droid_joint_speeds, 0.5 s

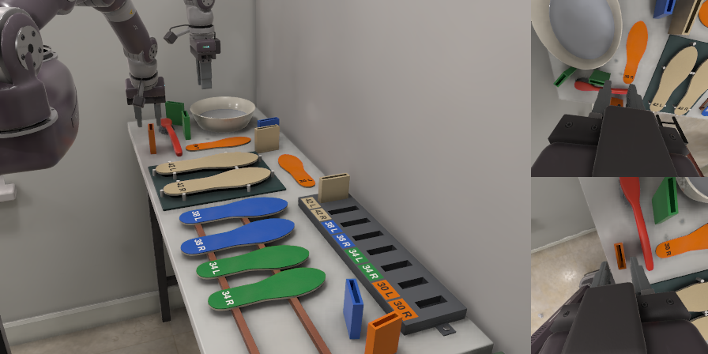R joints -62 65 18 53 16 26 -35, 317 345 97, 4 34 -94, 99 -13 0, 38. L joints 24 35 34 70 0 40 -24, 481 379 174, 1 0 -100, 0 -100 0, 30. Torso joints 805. Base. Camera 175 -990 598, 30 84 -46, 94 -33 0

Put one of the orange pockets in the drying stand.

[-0.01, 0.34, -0.15, -0.29, -0.06, 0.10, 0.08, 0.60, 0.00, 0.00, 0.00, 0.00, 0.00, 0.00, 0.00, 0.68, 0.000, 0.000, 0.000, 0.000]
